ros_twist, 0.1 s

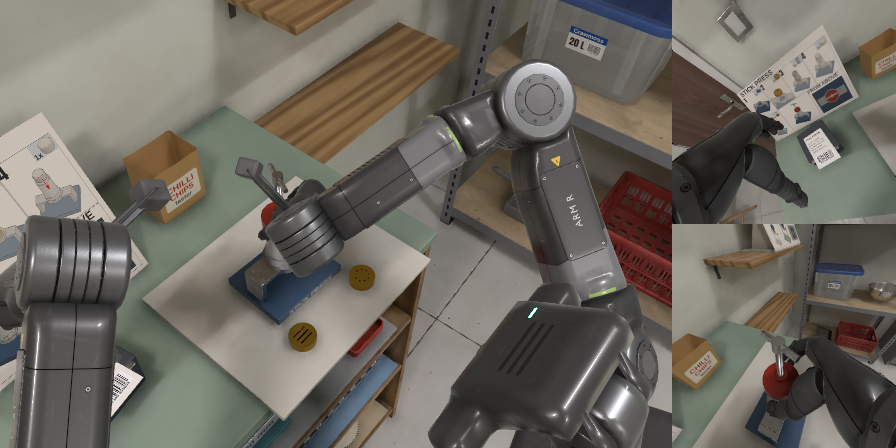R 555 -241 171, 59 -7 -80, -11 -99 0, 63, tips 14 8 124, 24 86 125, 6 86 126, -10 42 56, -22 42 51. L 600 93 298, 0 0 -100, -100 0 0, 96, tips 15 12 123, 21 -106 124, 4 -106 125, -13 -107 122, -28 -104 102. Base. Camera 199 253 858, 31 -58 -76, -87 -49 2

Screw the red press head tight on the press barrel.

right_twist: {linear: {x: 0.000, y: -0.009, z: 0.002}, angular: {x: 0.05, y: -0.08, z: 1.91}}
right_gripper: {position: 0.064}
right_thumb: {thumb_x: 0.000, thumb_y: 0.000, thumb_z: 0.000}
right_index: {index_x: 0.000, index_y: 0.000, index_z: 0.000}
right_middle: {middle_x: 0.000, middle_y: 0.000, middle_z: 0.000}
right_ring: {ring_x: 0.000, ring_y: -0.010, ring_z: 0.011}
right_little: {little_x: 0.010, little_y: -0.010, little_z: 0.011}
left_twist: {linear: {x: 0.000, y: -0.006, z: 0.000}, angular: {x: 0.00, y: 0.00, z: 0.00}}
left_gripper: {position: 0.096}
left_thumb: {thumb_x: 0.000, thumb_y: 0.000, thumb_z: 0.000}
left_index: {index_x: 0.000, index_y: 0.000, index_z: 0.000}
left_middle: {middle_x: 0.000, middle_y: 0.000, middle_z: 0.000}
left_ring: {ring_x: 0.000, ring_y: 0.000, ring_z: 0.000}
left_little: {little_x: 0.000, little_y: 0.000, little_z: 0.000}
cmd_vel: {linear: {x: 0.000, y: 0.000}, angular: {z: 0.00}}
